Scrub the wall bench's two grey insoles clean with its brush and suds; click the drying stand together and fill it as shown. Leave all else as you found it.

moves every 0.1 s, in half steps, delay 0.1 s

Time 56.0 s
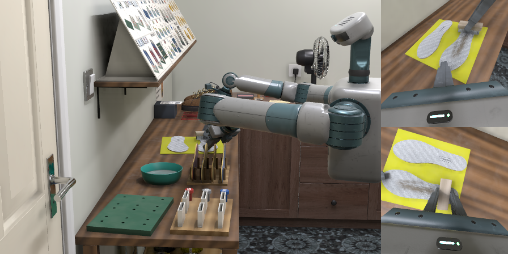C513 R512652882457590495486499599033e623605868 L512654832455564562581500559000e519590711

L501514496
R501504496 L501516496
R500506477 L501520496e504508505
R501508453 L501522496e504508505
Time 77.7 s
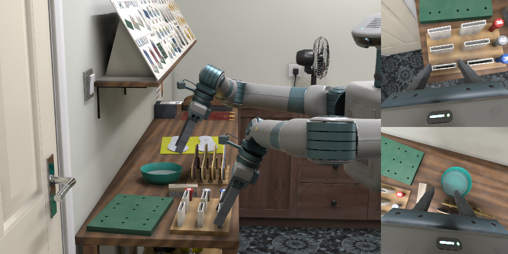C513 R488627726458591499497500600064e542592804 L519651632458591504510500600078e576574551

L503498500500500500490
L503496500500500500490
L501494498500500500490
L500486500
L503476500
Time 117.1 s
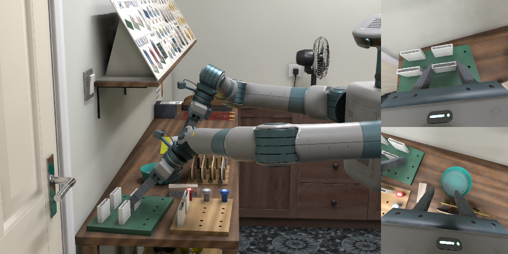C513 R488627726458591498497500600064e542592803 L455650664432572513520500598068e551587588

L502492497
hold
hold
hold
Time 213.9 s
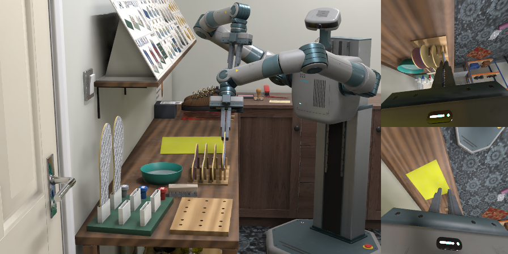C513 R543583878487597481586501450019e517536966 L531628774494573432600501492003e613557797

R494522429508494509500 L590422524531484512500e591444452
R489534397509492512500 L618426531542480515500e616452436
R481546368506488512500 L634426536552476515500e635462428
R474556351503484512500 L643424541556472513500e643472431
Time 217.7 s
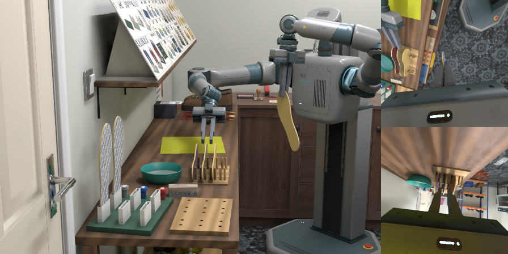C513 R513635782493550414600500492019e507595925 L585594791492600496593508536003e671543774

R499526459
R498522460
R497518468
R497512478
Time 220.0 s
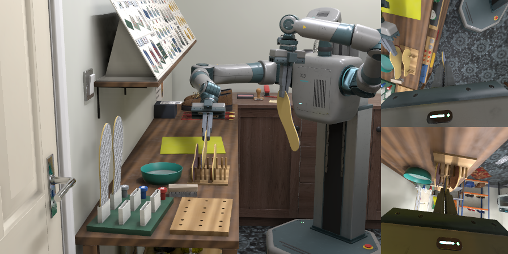C513 R512627773492552415600501491004e511589916 L585594791493600496593508536003e671543774

R519394563555514492500
R527396595562516485500e542366479
R532408624562522480500e535382497
R536418642557526473500e527398514
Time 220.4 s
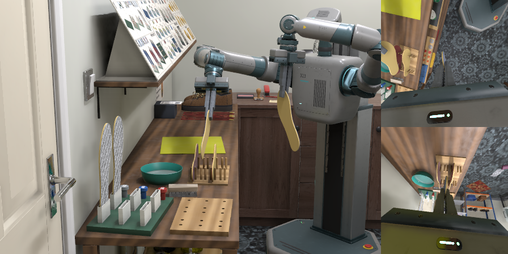C513 R515610783490576435599499483004e515567912 L585594791492600496593508536003e671543774

R536430652551532471500e517418531
R537436658545536469500e510430543
R537442664540544468500e503440555
R539444668537550465500e498448567
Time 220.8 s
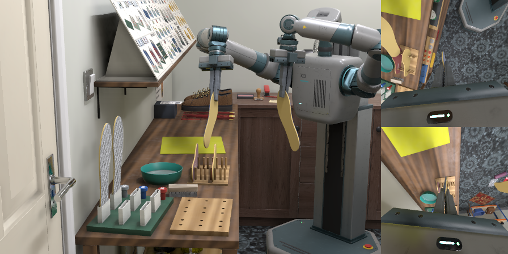C513 R521598808494592461593490464004e519551918 L585594791492600496593508536003e671543774

R541446672534554466500e494452579
R542448674530556468500e493458591
R542450674526558470500e490464604
R541454672522560472500e490472617
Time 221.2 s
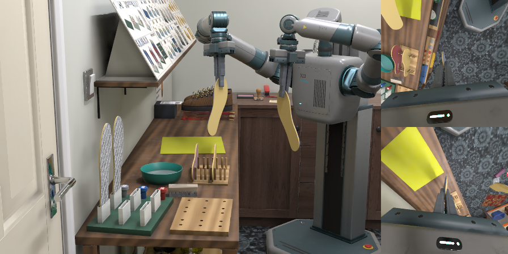C513 R528589836503598479574484435004e518542932 L585594791492600496593508536003e671543774

R539462662515558471500e488484625
R535474647508554473500e487498627
R527484615502542478500e489508608
R518492580499530484500e492512582
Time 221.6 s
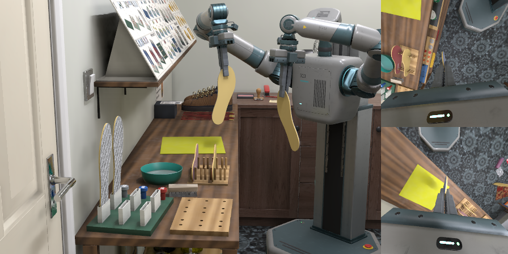C513 R534583863512598483546480414004e516537953 L585594791492600496593508536003e671544774

R510498543500518490500
hold
R502500504
hold
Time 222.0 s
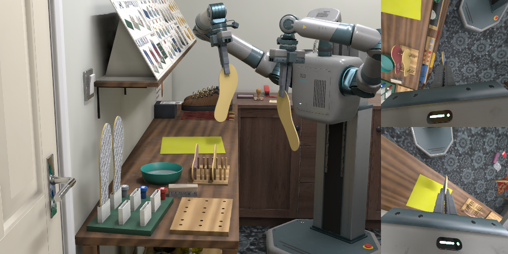C513 R536583870516597482536477409004e515539964 L585594791493600496593508536003e671544774

hold
hold
R502498501497500500500
B501503499
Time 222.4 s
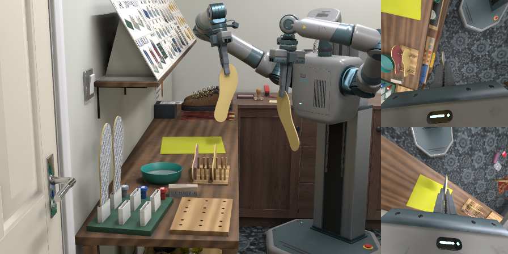C513 R536583870516597482536477409004e515539964 L585594791493600496593508536003e671544774

B502507497
B503512495
B504515493
B505519491
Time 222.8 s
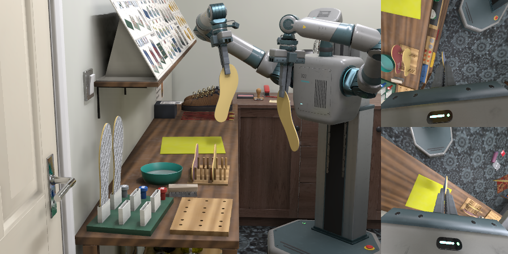C513 R537583869516597481535476409004e517539963 L585594789493600496593508535003e671543772

B506523489
B507527488
B508530487
B510534485
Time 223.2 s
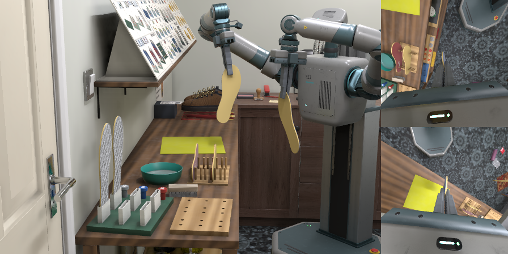C513 R539583863515597480532476408004e522539959 L585594782492600496594508532003e670544763

B511537483
B512541481
B512544480
R504498501 B513547478
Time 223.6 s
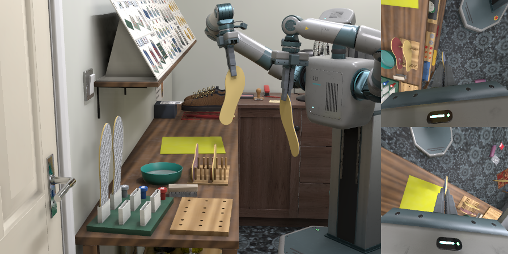C513 R543583854514597479527476407004e530539951 L584594771492600497596508528003e669544748

B514550477
B515553476
B516556475
B517558473
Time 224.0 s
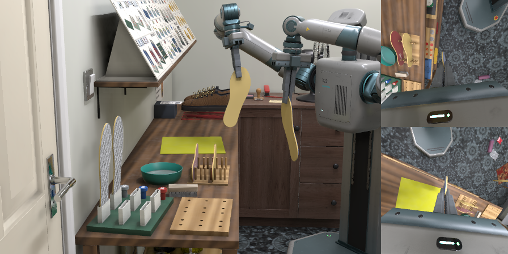C513 R547583842513597478521476405004e540539940 L583594757492600497597508521003e666543729

B518561472
B518563471
B519566470
B519568469
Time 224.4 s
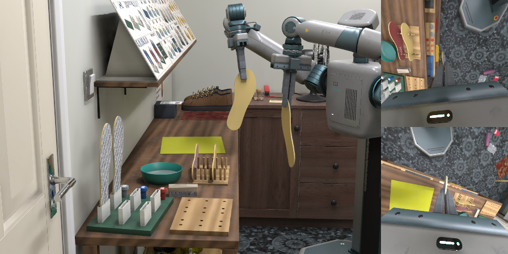C513 R551583827511597478513476404004e552539926 L580594739492600498599508513003e660544705

B520569469
B521570468
B522572467
B522574466
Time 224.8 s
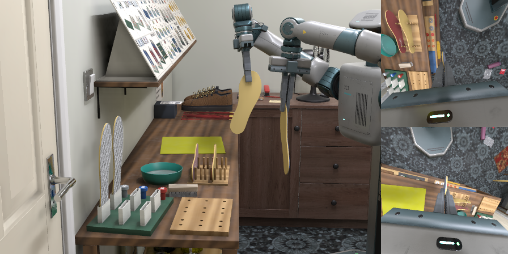C513 R554583810509597477504476403004e564539909 L575594720492600499600509504003e652544679

B522575466
B522576465
B522576465
B523577465
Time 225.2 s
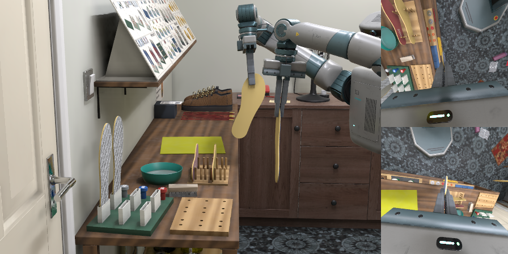C513 R556583791506597476495476403004e575539889 L568594699491600499599508494003e640544651

B523577465
B523577464
B523577464
B523577465
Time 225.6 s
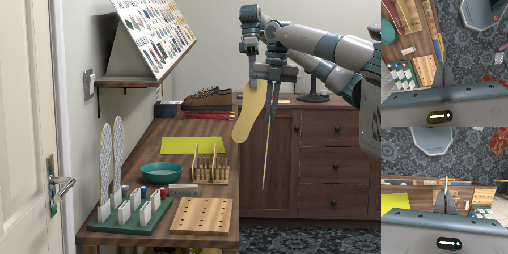C513 R556583772504597476485476404004e585539867 L558594679492600500598508484003e625544624

B522576465
B522575466
B522575466
B522574466
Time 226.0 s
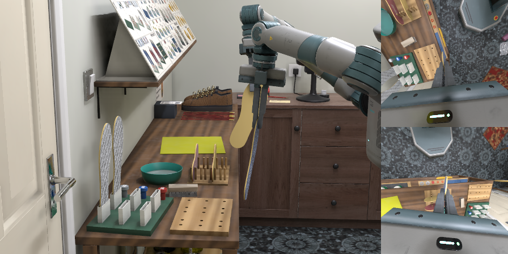C513 R553583753501597475475476406004e592539844 L546594660492600501596508474003e607544599

B521572466
B521571468
B520569469
B520568469
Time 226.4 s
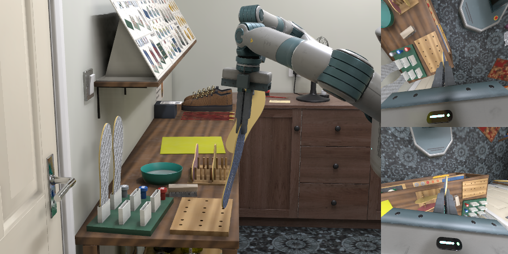C513 R549583735499597475466476409004e596539822 L533594644492600502593508465003e588544576

B519565470
B518563471
B517561472
B517559473
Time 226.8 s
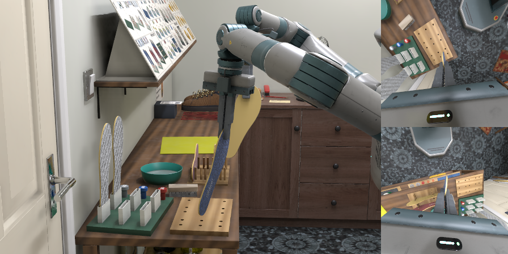C513 R544583720497597475459476412004e599539802 L520594630492600503590508457003e569544558

B517556474
B516553476
B514550477
B513547478
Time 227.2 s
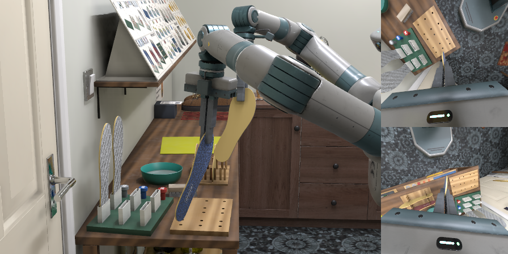C513 R539583707495597476452476415004e599539785 L508594619492600503587508451003e552544543

B512544480
B511541482
B510537483
B510534484
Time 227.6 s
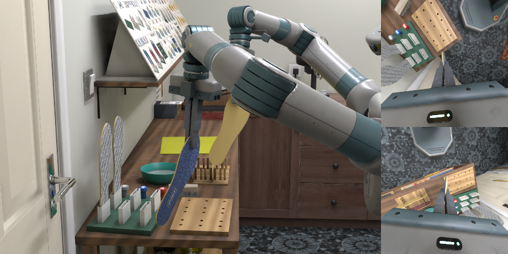C513 R534583697494597476448476418004e599539771 L499594611492600504584508446003e537543533

B509530486
B507527488
B506523490
B505519491
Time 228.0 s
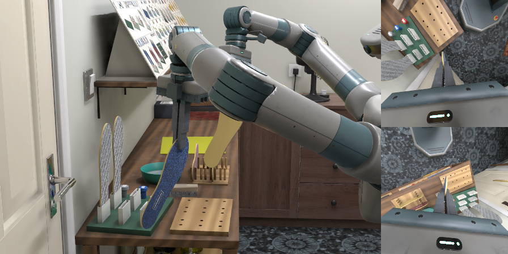C513 R531583691493597476444476420004e598539762 L492594606493600504582508443003e527544526

B504515493
B503511495
B502507497
B501504498
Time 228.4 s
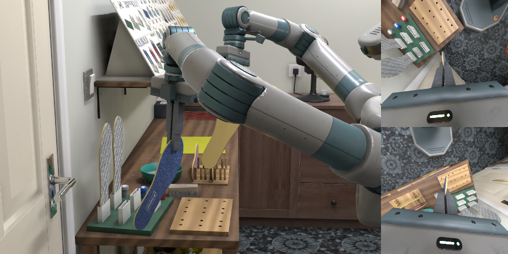C513 R529583688492597476443476421004e598539757 L489594604493600504581508441003e521543522

hold
hold
hold
hold
B500503499
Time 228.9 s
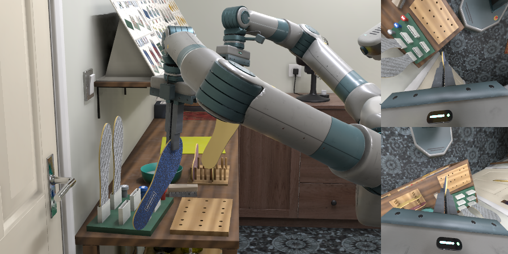C513 R529583688492597476443476421004e597539756 L489594604493600504580508441003e520543522

B500514497
B501529494
B501540491
B501541491
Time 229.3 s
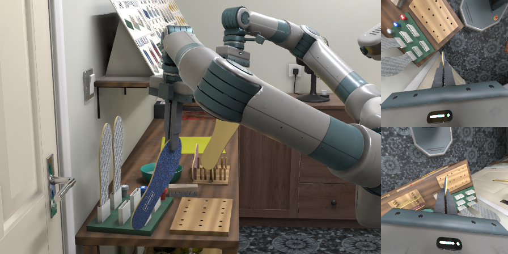C513 R528583685492597476442475422004e597539751 L487593602492600503580508440003e518543518

B500531494
B500514497
hold
hold
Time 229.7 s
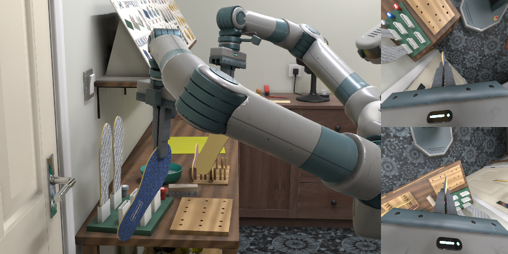C513 R524582671492597478441477423004e595539740 L482594589493600505579509439003e512544508

hold
hold
hold
hold
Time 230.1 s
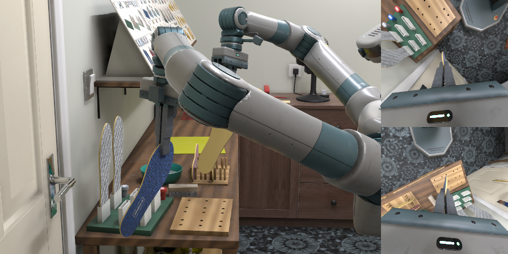C513 R526583675492597476441476423004e596539741 L483594592493600504579508439003e512543509

hold
hold
hold
hold
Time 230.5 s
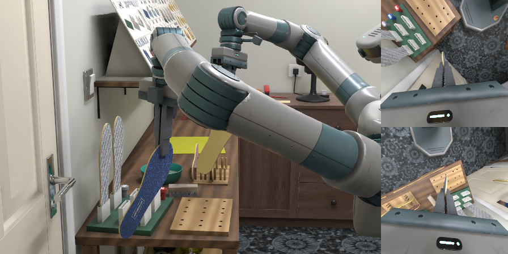C513 R525583674492597477441476423004e596539740 L483594591493600504579508439003e512544509

hold
R487498490500508500500
R469498478498518499500
R434498458495534496500
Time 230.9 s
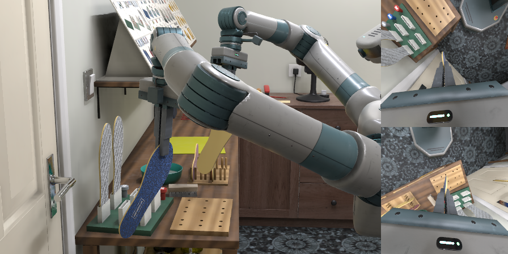C513 R525583674491597477440476424004e596539740 L483594591493600504579508439003e512544509

R403500439495550494500e425476434
R374500424492562491500e408472413
R359500418490570490500e399474396
R348500415487574490500e395484388
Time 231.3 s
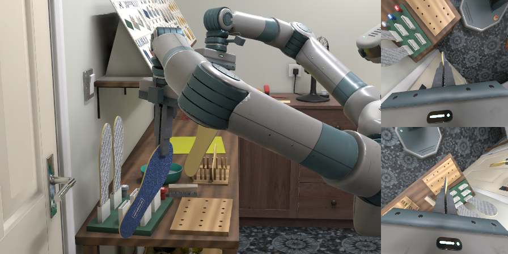C513 R511583665490597476422477442004e585535731 L483594592493600504579508439003e512543509

R346500415485576491500e394494379
R344502417483574489500e393508374
R348504422481570488500e392524368
R361508435480560487500e397542372
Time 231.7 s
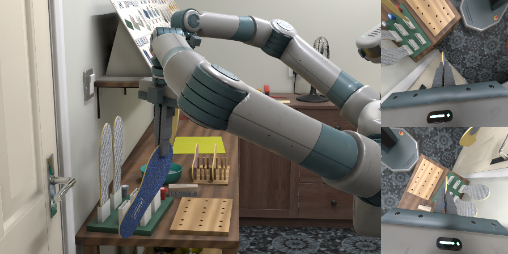C513 R485583651487595473404481481004e567533711 L483594591493600504579508439003e512543509

R377510447478548486500e406556376
R401514464480534490500
R427518476483524492500
R457518490488514496500
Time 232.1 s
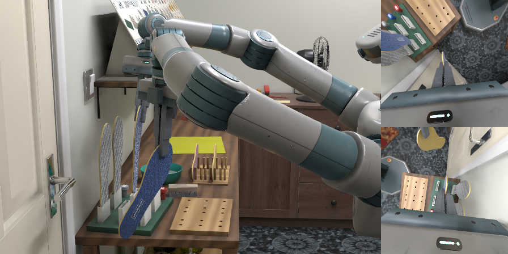C513 R462585641487593466401491513004e551541690 L482594591493600504579508439003e512543509

R482514496
R497506500
hold
hold
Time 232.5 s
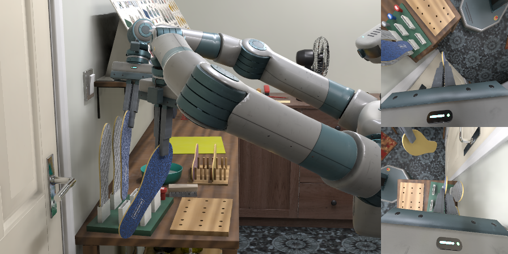C513 R456588639487592463402494519004e547546685 L483594591493600504579508439003e512543509

hold
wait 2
R505498504
hold
hold
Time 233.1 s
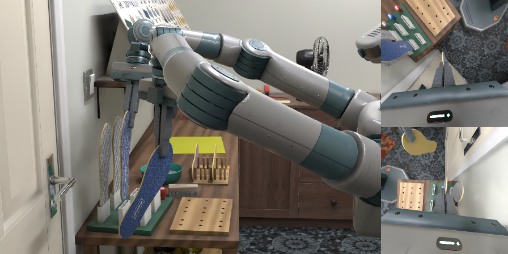C513 R456588639487592463402494519004e547546685 L483594591493600504579508439003e512543509

hold
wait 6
R504500501501500498500
R503502502502500497500
R502506501505500496500
